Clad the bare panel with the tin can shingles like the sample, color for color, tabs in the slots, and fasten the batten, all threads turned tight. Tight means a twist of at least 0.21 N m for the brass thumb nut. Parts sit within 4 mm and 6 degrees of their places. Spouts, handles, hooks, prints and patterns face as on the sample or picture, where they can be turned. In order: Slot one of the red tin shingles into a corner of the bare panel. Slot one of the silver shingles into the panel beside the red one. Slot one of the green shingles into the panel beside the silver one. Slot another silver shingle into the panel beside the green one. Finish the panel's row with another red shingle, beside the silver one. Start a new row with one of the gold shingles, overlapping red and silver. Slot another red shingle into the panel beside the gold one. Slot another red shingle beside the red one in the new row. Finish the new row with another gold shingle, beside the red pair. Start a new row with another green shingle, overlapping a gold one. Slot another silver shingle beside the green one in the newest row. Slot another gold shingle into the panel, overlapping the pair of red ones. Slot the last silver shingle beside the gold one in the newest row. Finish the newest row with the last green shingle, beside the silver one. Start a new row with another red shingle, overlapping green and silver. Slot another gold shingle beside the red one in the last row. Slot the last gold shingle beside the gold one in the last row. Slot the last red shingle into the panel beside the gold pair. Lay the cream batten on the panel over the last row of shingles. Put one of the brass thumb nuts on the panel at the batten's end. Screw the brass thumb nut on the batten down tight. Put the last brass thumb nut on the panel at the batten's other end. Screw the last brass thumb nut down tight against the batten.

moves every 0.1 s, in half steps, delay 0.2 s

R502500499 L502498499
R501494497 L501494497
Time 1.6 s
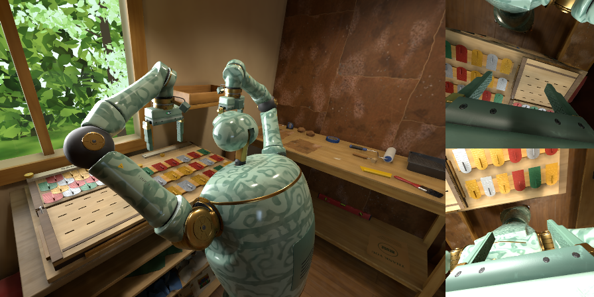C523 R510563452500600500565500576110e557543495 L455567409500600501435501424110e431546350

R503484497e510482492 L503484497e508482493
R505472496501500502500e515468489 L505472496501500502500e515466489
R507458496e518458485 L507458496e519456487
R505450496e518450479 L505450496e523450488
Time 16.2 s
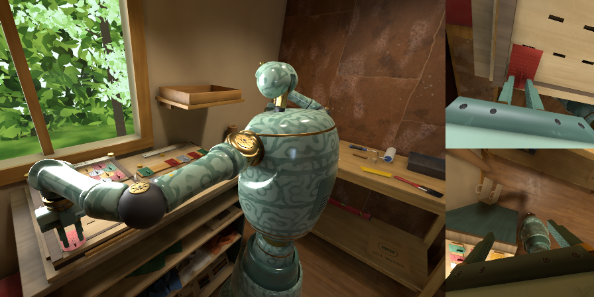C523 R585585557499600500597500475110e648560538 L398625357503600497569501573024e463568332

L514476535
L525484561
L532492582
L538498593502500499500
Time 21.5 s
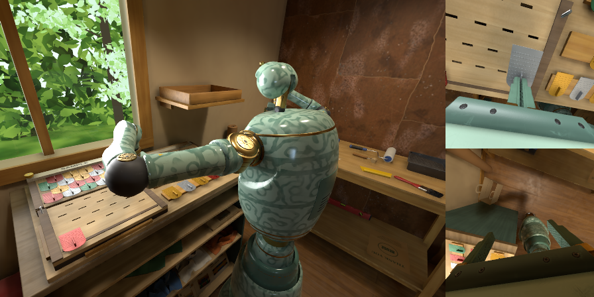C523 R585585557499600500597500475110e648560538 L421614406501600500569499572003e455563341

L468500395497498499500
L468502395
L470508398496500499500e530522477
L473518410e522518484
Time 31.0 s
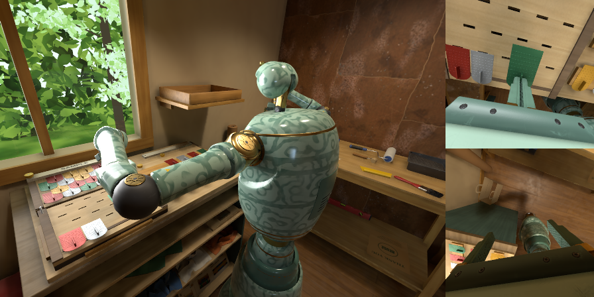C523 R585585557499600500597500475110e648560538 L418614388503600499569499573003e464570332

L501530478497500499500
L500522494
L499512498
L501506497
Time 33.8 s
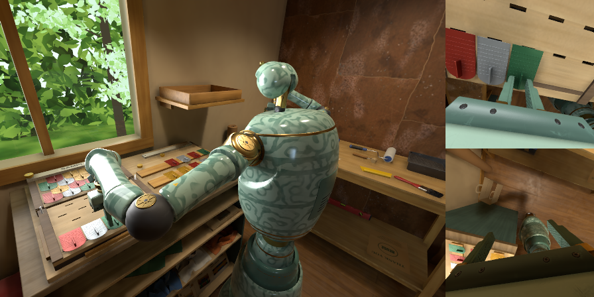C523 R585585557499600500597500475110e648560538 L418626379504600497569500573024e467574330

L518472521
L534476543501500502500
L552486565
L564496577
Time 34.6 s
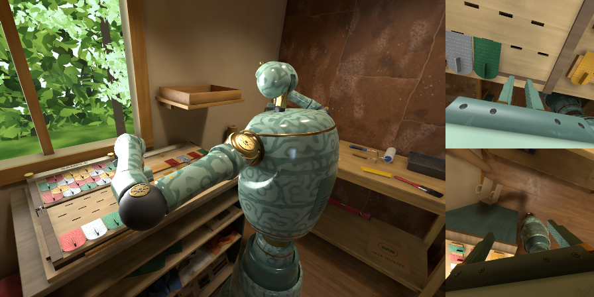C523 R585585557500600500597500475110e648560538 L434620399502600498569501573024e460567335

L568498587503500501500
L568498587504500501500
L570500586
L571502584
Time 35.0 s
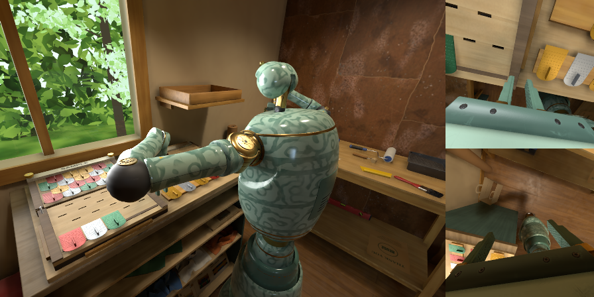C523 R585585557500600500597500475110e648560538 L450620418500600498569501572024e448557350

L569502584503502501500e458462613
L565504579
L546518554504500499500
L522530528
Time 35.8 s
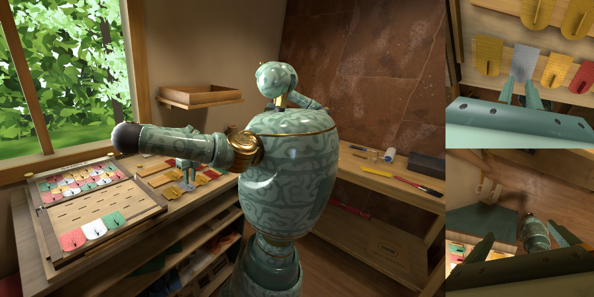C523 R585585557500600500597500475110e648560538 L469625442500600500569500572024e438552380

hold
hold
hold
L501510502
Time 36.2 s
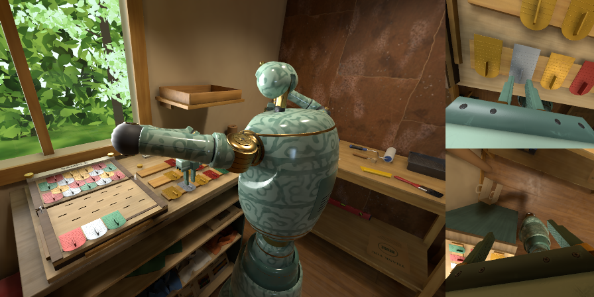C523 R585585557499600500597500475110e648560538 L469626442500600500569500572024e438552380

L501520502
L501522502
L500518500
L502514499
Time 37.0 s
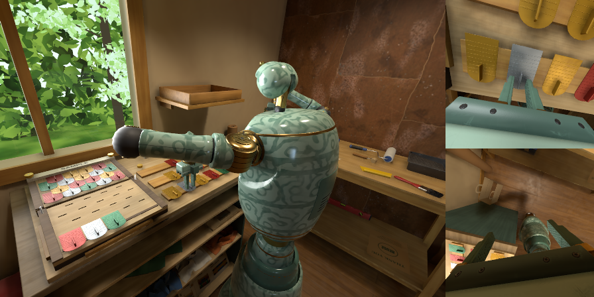C523 R585585557499600500597500475110e648560538 L469632443500600500569500572024e437555382

L500498500500498500476
hold
hold
hold
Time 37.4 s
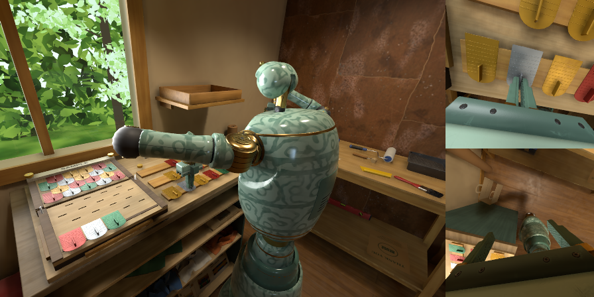C523 R585585557499600500597500475110e648560538 L469632443500600500569500573003e437555382

L501496497
L501478497
L496458495
L482442479
L469436458498500501500
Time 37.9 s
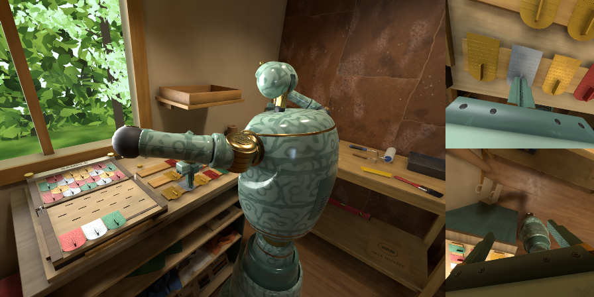C523 R585585557499600500597500475110e648560538 L469628443500600500569500573003e438553380

L453456436
L441482421497500499500
L437498414
L437500414496500499500
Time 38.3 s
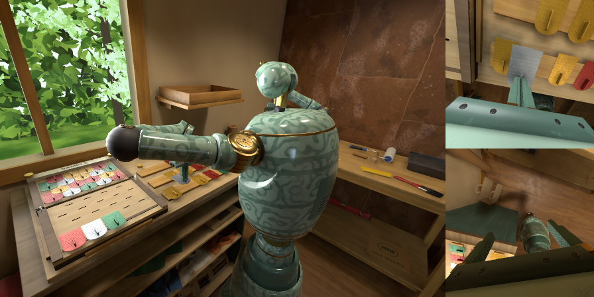C523 R585585557499600500597501475110e648560538 L461618432500600500569500573003e444553359

L439500413496500499500
L439502415
L437502414497500499500
L437502414496500499500
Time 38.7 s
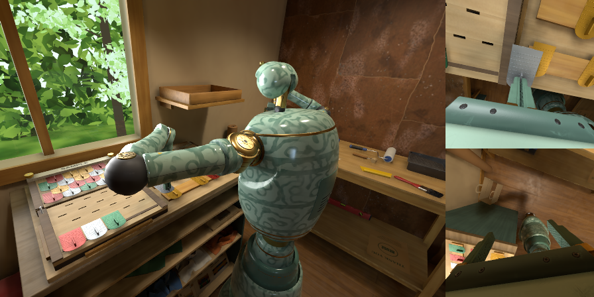C523 R585585557499600500597501475110e648560538 L447617413502600499569499573003e455563340

L437502416496500499500
L441502421
L459512442
L476520468
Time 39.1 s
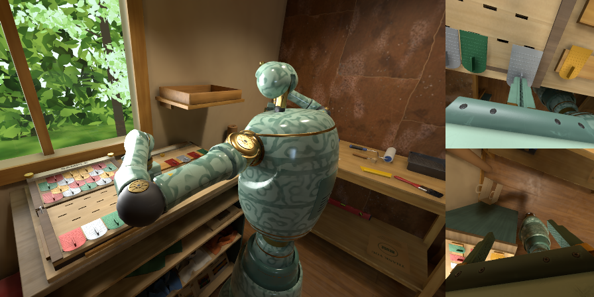C523 R585585557499600500597501475110e648560538 L434618395503600498569499573003e465570331

L489518487e504508499
L499512496498500501500e502508499
hold
L500502500
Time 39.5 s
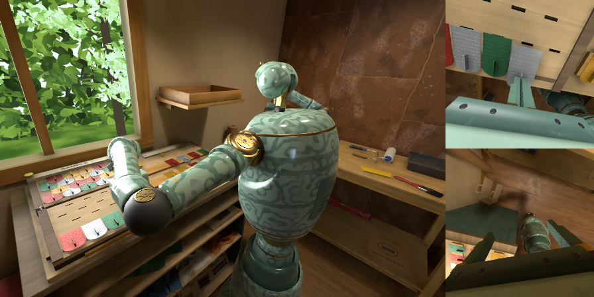C523 R585585557499600500597500475110e648560538 L429621389503600497569500573003e467571330

hold
hold
hold
hold
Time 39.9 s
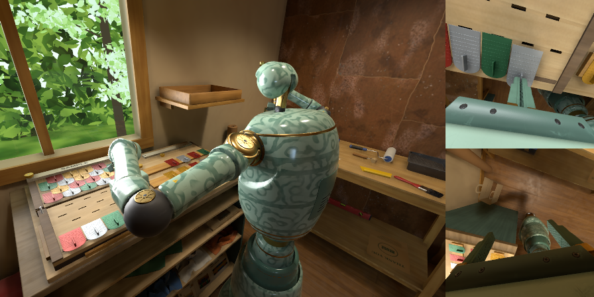C523 R585585557499600500597500475110e648560538 L429622389503600497569500573003e466571330

L496500501
L493504504
L495508504
L498510501
L502512499
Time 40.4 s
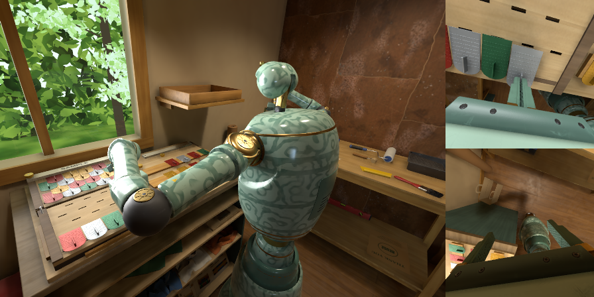C523 R585585557499600500597500475110e648560538 L428623390503600497569500573003e465571331

L502514499
L502512499
L500508500
hold
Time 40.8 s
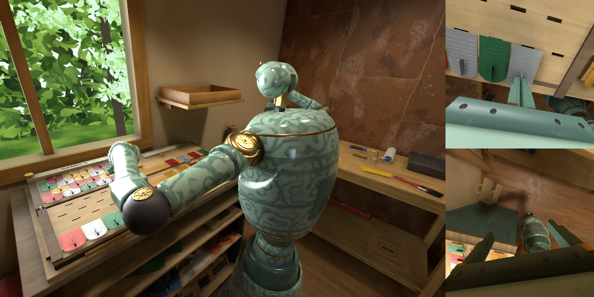C523 R585585557499600500597500475110e648560538 L428626390503600497569500573003e466571330

hold
L502500499499500498521
hold
L499500498500500500500
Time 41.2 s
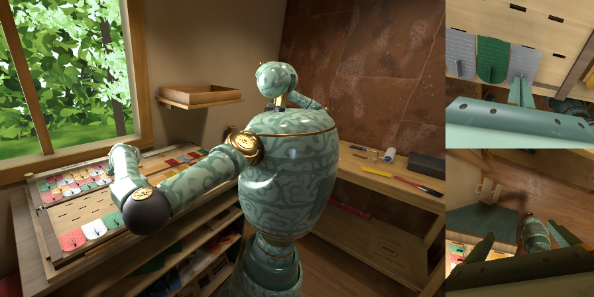C523 R585585557499600500597500475110e648560538 L428626390503600497569500573004e465571331

hold
L500496500
L500484500
L501472504
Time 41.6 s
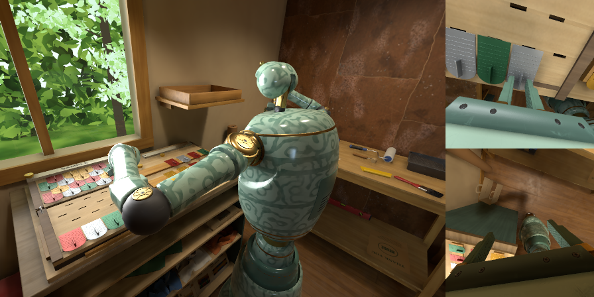C523 R585585557499600500597500475110e648560538 L428626389503600497569500573024e465571331

L504472524
L507478551
L507486578501500502500
L509496594
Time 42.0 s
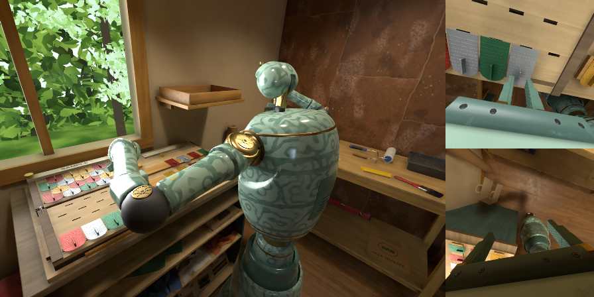C523 R585585557499600500597500475110e648560538 L429621393503600497569500573024e462568334

L511500600
L511500602
L511500602503500501500e448456583
L512500604e457460591
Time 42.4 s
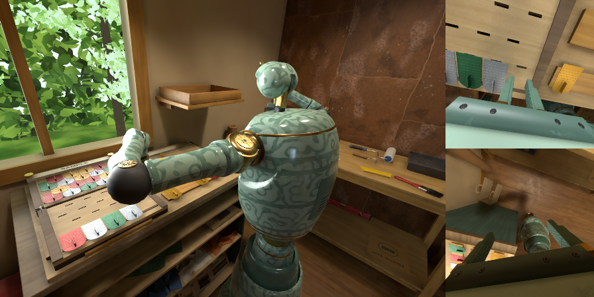C523 R585585557500600500597500475110e648560538 L431620414503600497569501573024e448559349

L510498604504500501500e464470593
L510500602
L510500602503500501500
L511500602
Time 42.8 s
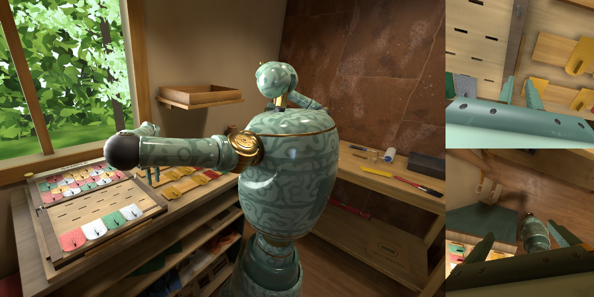C523 R585585557500600500597500475110e648560538 L433620437502600498569500572024e440551370

L512498604503500501500
L510498604
L510500602503500501500
L510500602503500503500
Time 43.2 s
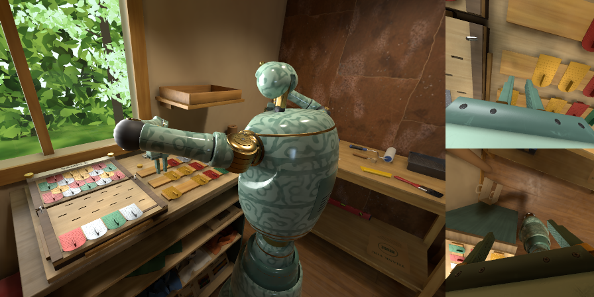C523 R585585557500600500597500475110e648560538 L436620460502600498569500573024e437550393

L510500604
L510500602
L508504599503502501500
L509508590
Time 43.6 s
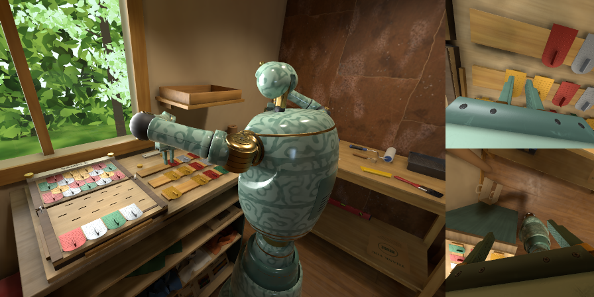C523 R585585557500600500597500475110e648560538 L438620482501600499569500573024e441552415

L505518558503500503500
L500526525
L498522507
L498510501
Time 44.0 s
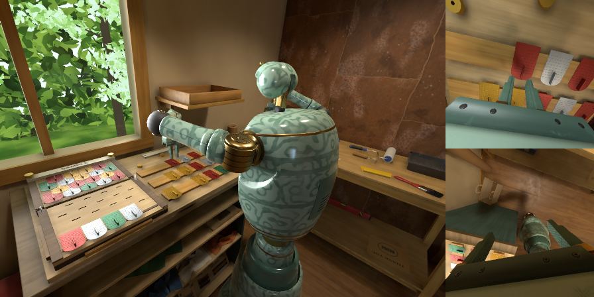C523 R585585557499600500597500475110e648560538 L440623498500600499569500572024e446555428

L500504500
hold
L499500498
L499500498
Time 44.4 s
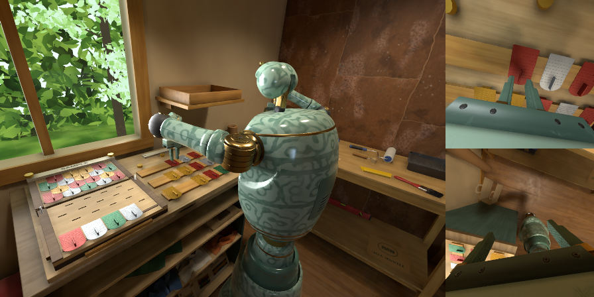C523 R585585557499600500597500475110e648560538 L440626499500600500569500572024e446557428

hold
hold
L501514497
L501526496
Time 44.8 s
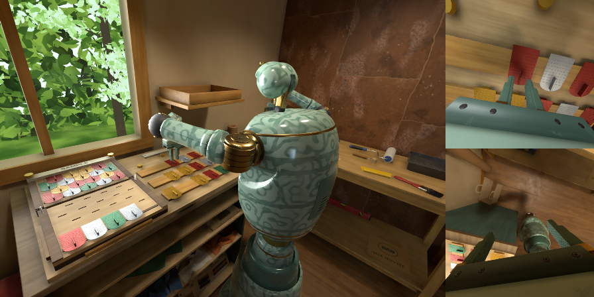C523 R585585557499600500597500475110e648560538 L440626499500600500569500572024e446557428

L499524498
L500516500
L502508499
hold
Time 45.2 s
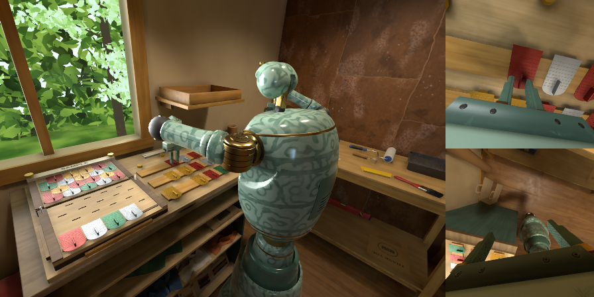C523 R585585557499600500597500475110e648560538 L439631498500600500569500572024e446560429

hold
L499498498499500498476
hold
hold
hold
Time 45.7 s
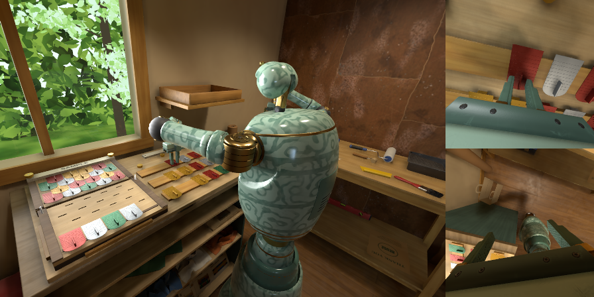C523 R585585557499600500597500475110e648560538 L439631498501600500569500572024e446560429

hold
hold
hold
hold
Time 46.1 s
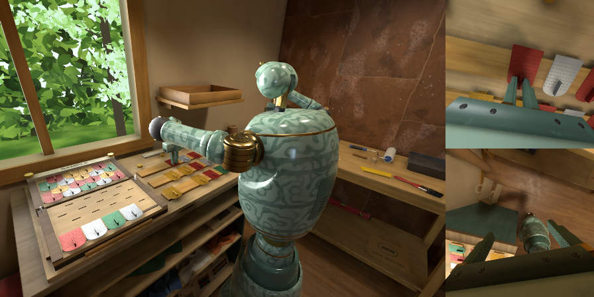C523 R585585557499600500597500475110e648560538 L439631498501600500569500572003e446560429

L500496500
L500480500
L501460496
L501442472
L499436448
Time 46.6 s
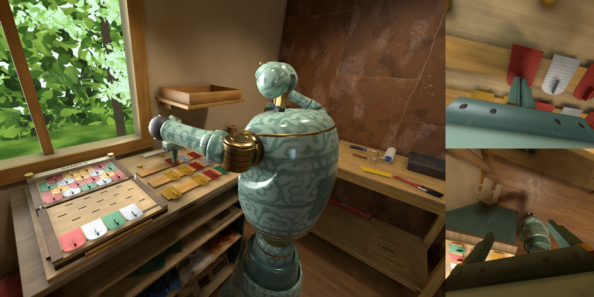C523 R585585557499600500597500475110e648560538 L439627498501600500569500572003e446557428

L499456422
L501480404499498498500
L501494396
L500500394497500497500
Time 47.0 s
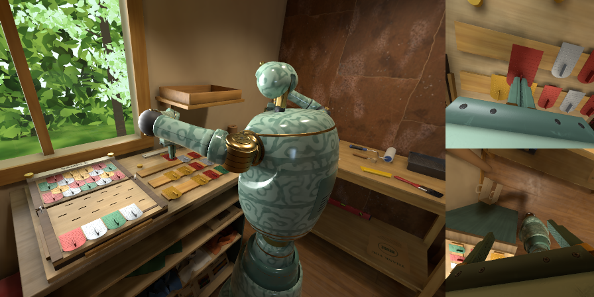C523 R585585557499600500597500475110e648560538 L439618483500600501569499572003e440550411

L500500394
L502500394
L502500396497500497500e504496406
L501500396
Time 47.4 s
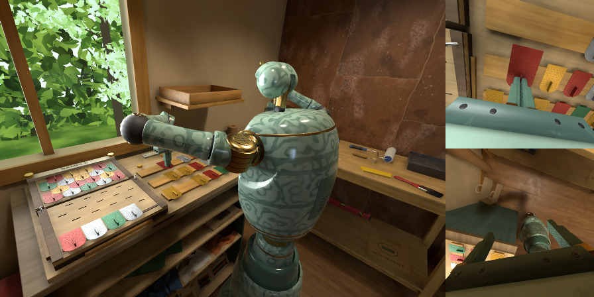C523 R585585557499600500597500475110e648560538 L439618460501600500569499572003e437550389

L500500394
L502500394497500499500
L502498394
L500498394497500499500
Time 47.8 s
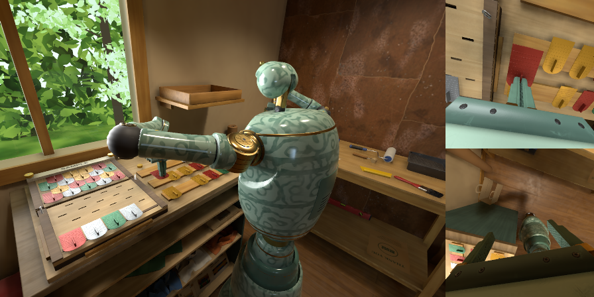C523 R585585557499600500597500475110e648560538 L439618437502600499569499572003e441551366

L501500396
L501500396497500499500
L499500399
L500502407497500499500
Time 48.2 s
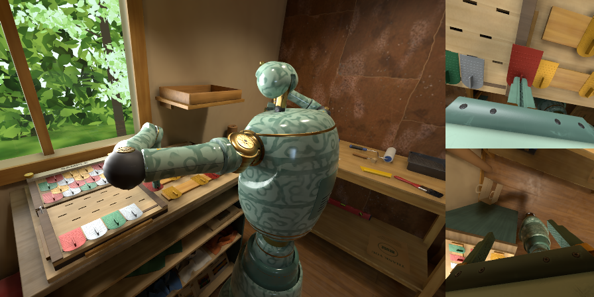C523 R585585557499600500597500475110e648560538 L439617414503600499569499572003e452560344

L501512434
L500520464
L499518485497500499500
L501512496
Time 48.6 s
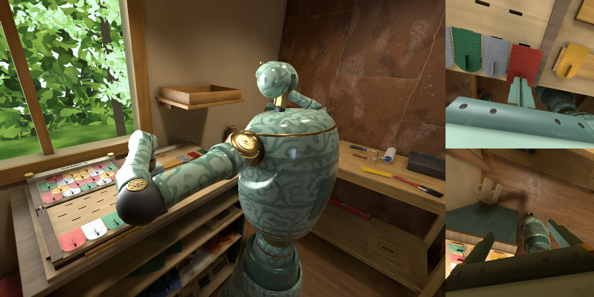C523 R585585557499600500597501475110e648560538 L439620400503600498569499572003e462569333

hold
L500502500
hold
hold
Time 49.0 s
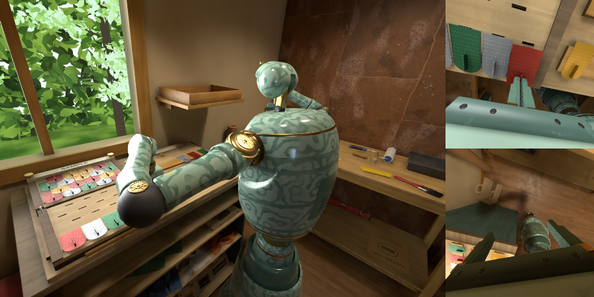C523 R585585557499600500597500475110e648560538 L439622399504600497569499572003e462569333

hold
L499504503498498501500
L496508506
L496510506498500501500
L499510503
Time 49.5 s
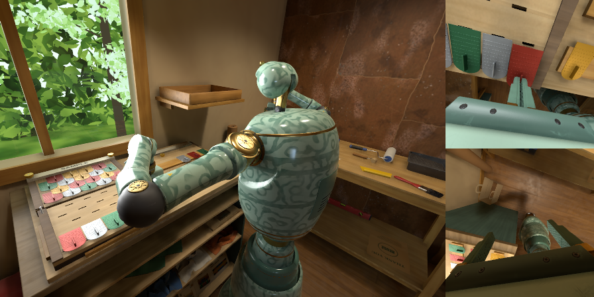C523 R585585557499600500597500475110e648560538 L439622400504600496568500573003e461568334

L502512499
L502514499
L500512500
L500508500
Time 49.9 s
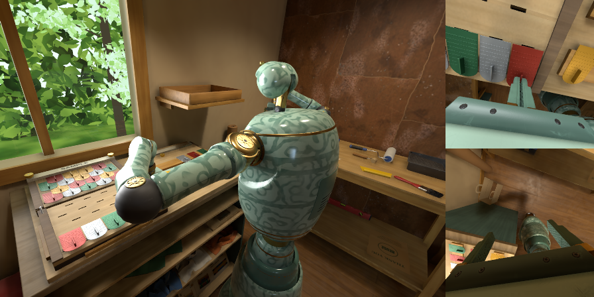C523 R585585557499600500597500475110e648560538 L438625400503600496568501573003e461568335

hold
L501502497
hold
hold
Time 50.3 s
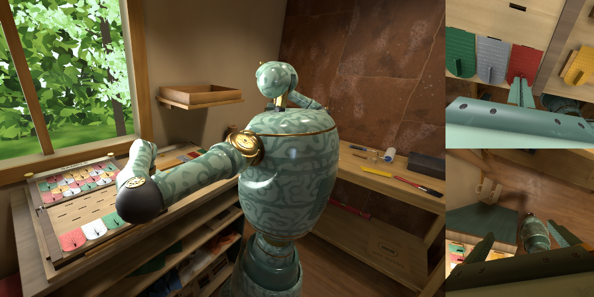C523 R585585557499600500597500475110e648560538 L438626400503600496569501573003e461568334

L499500498
L499498498
L502496499
L502496499500500500521
hold
L500500500
hold
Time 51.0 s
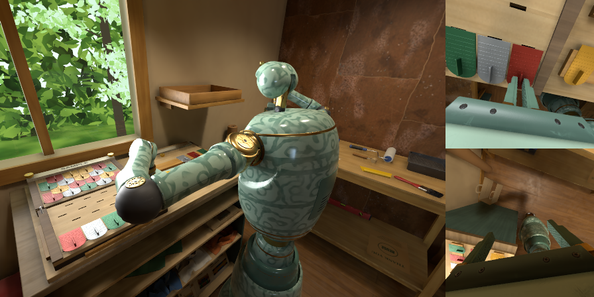C523 R585585557499600500597500475110e648560538 L438626400503600496568501573024e461568334

L500498500
L500484500
L503472503
L516472522
L529478547503500501500
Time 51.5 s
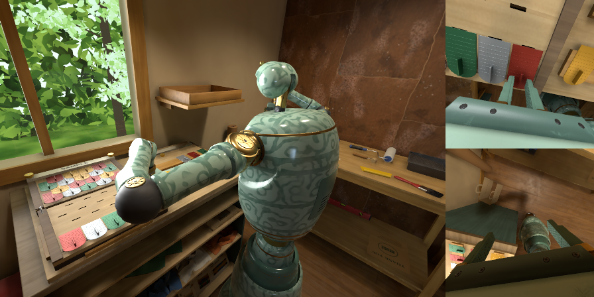C523 R585585557499600500597500475110e648560538 L438624401503600496568501573024e461567335

L543488572503500503500
L552496586503502503500
L556502589503502503500
L554506583505500502500
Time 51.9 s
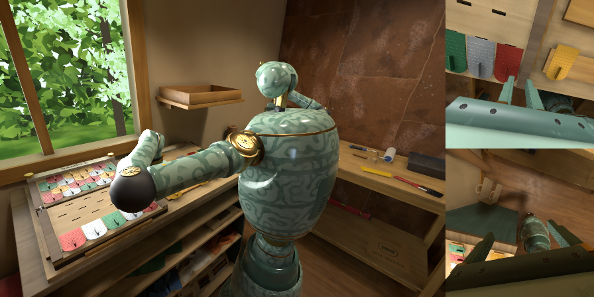C523 R585585557500600500597500475110e648560538 L446620413501600497569501573024e452561345

L538520557e466476562
L518528528
L506522511
L503512501
